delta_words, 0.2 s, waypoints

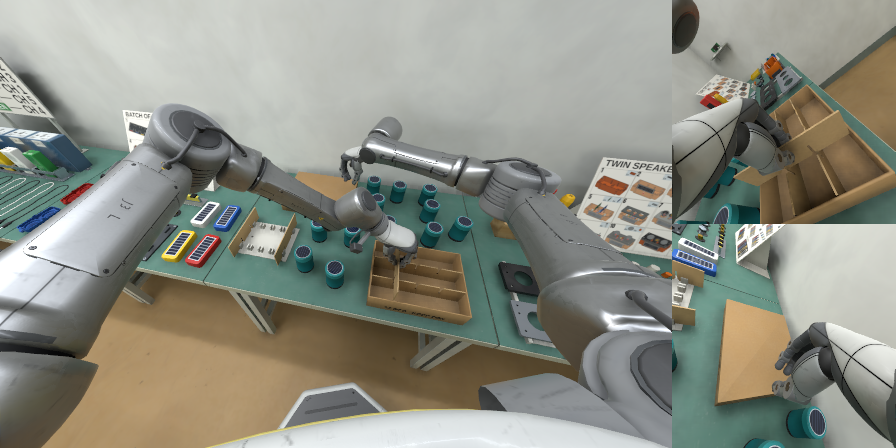R 54 505 679, 0 100 0, -67 0 74, 17, tips 16 34 134, 25 67 135, 7 67 136, -11 43 71. L 179 550 350, 13 99 4, -97 12 18, 0, tips 17 -42 134, 26 -56 136, 7 -57 135, -11 -46 60. Base. Camera 657, 0 74 67, 100 0 0

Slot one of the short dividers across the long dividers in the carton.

R right 0 open 1t500500500i500500501m500500500r500500500 L down 3 near 3t502483493i497509496m499507496r500501500 B500500500
